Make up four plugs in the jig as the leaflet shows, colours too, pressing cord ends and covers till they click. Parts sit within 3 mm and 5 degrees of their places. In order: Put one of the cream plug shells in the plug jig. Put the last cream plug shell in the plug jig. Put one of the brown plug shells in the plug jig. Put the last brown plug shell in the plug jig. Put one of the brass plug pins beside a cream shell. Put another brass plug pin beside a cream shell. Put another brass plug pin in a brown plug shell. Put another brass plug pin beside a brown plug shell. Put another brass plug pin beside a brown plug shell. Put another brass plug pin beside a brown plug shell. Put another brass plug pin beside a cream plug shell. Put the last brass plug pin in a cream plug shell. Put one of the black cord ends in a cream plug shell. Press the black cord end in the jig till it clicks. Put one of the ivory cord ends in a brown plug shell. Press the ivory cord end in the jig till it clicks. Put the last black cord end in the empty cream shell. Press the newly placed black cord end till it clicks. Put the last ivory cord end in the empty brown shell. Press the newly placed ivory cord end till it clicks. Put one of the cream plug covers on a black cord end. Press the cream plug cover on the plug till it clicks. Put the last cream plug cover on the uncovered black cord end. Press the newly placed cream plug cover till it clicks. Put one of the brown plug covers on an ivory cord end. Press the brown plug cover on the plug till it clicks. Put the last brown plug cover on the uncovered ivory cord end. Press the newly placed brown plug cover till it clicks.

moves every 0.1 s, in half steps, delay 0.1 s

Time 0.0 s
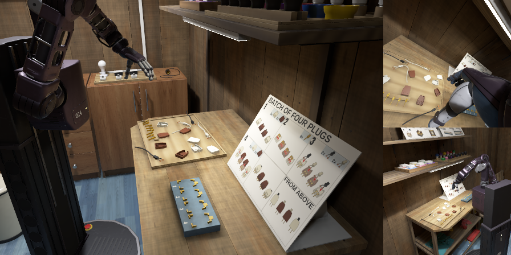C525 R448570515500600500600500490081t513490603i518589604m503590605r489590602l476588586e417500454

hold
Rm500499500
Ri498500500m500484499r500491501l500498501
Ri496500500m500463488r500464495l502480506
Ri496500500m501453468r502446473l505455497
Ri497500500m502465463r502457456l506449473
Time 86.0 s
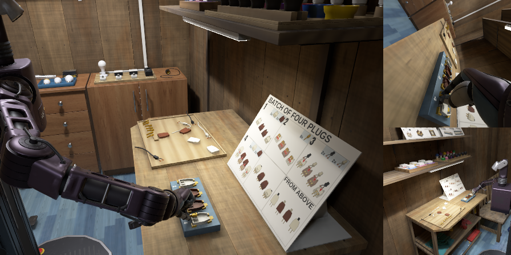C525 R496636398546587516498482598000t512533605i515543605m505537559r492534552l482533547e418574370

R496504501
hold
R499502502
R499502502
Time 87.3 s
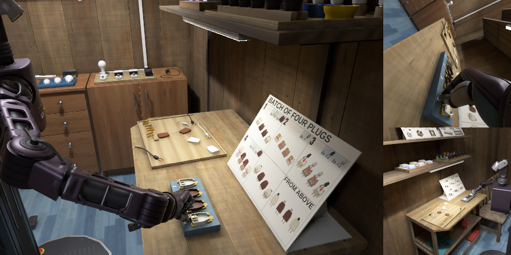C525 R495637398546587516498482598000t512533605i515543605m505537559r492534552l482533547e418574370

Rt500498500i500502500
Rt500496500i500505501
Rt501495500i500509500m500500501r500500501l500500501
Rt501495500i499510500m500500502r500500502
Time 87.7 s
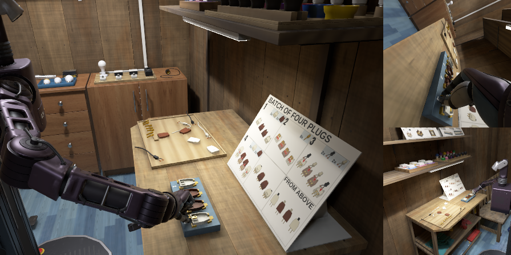C525 R495637398546587516498482598000t511531605i514543605m505537559r492534552l482533547e418574370

Rt501499500i498511499m500500503
Rt501501500i498508499r500500502l500500501
R499498502t501502499i499503499m500500502r500499502l501500502
R499494502t501504499i500496500m500500499r500499500l501500501
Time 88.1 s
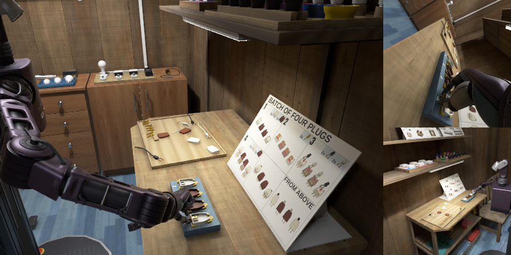C525 R495637398546587516499482598004t512528605i513554604m505537562r492534554l482533549e418574370

R501484502i501494500m500500498r500500498l501500499
R498474501
R498476501t500498501i500499501m500500502r500500501l500500501
R499486502t500501500i500501500m500500501r500500501l500500501
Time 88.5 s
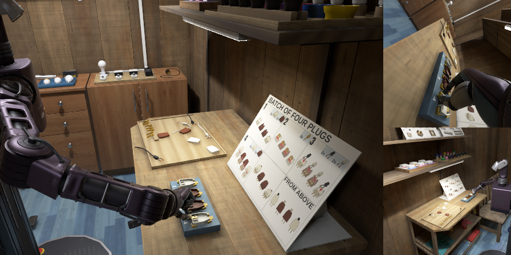C525 R496634398546587516499482598000t513532604i514549604m506537560r492534553l482533548e417573369

Rt500498501i499502501m500500502r500500502l500500502
Ri500501500l500500501
hold
R497496503t500499500
R495480512
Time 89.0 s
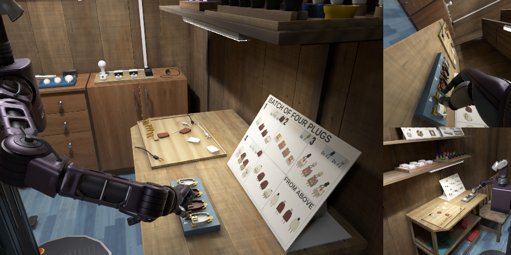C525 R496632398546587516498482598001t513529605i513550605m506536562r492534556l482533550e417573369

R489466528499498498500
R478472564499496496500
R466486598498496494500
R457494619498496492500
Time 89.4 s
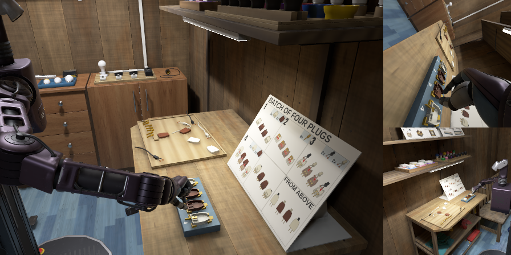C525 R493628404547587516497483598002t513529605i513550605m506536563r492534556l482533550e414570367

R454498624498494492500
R453500628500494492500
R453500626500494492500
R457498619498494492500
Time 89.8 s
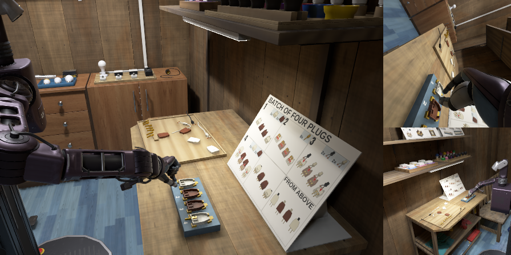C525 R484628429551584517493485599002t513529605i513550605m506536563r492534556l482533550e413569366

R459498612498494494500
R460500608498494494500e541508529
R458500608498494492500e543522536
R461498610500496492500e542540543
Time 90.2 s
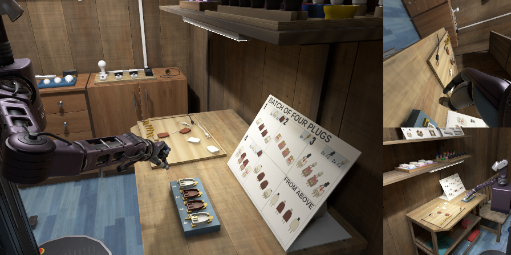C525 R476628452555582518488487598002t513529605i513550605m506536563r492534556l482533550e420572371

R458502617500498494500
R456498623498496492500
R455498628497496490500
R455500626497496490500
